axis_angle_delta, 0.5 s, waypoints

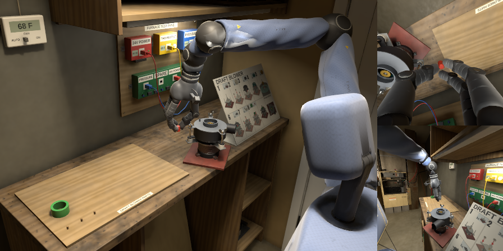R 660 -188 178, 22 1 -98, 45 89 11, 2, tips 0 -13 176, 15 15 178, -15 7 176. Base. Camera -30 583 654, 58 -70 -42, -76 -65 4

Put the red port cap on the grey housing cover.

position: 2.0 -9.8 2.3; rotation: -0.96 0.10 -0.27 0.6; gripper: 0.0; thumb: 0.0 0.4 -0.2; index: 0.0 -0.5 -0.2; middle: 0.0 0.0 0.0
base: 0.0 0.0 0.0
